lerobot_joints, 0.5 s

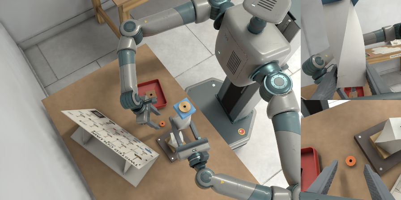R joints 84 11 -92 83 -67 81 -84, 521 80 57, -43 22 -88, 45 89 0, 64. L joints 81 74 -86 115 -2 53 -94, 479 188 311, -7 -100 -1, -100 7 0, 56. Torso joints 606. Base. Camera 749 525 1369, -17 -39 -91, -92 40 0
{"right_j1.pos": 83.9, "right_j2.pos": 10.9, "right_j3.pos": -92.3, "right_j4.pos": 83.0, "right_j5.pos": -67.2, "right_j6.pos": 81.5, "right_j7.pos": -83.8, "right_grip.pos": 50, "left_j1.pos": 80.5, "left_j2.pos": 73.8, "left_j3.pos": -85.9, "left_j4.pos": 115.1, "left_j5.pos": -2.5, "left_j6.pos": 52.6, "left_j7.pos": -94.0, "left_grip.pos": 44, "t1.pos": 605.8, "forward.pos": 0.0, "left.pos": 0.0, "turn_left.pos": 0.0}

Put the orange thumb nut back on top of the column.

{"right_j1.pos": 83.7, "right_j2.pos": 10.7, "right_j3.pos": -92.4, "right_j4.pos": 83.0, "right_j5.pos": -67.4, "right_j6.pos": 81.3, "right_j7.pos": -83.7, "right_grip.pos": 50, "left_j1.pos": 80.6, "left_j2.pos": 73.8, "left_j3.pos": -85.9, "left_j4.pos": 115.1, "left_j5.pos": -2.5, "left_j6.pos": 52.6, "left_j7.pos": -93.9, "left_grip.pos": 39, "t1.pos": 605.8, "forward.pos": 0.0, "left.pos": -0.1, "turn_left.pos": 0.0}
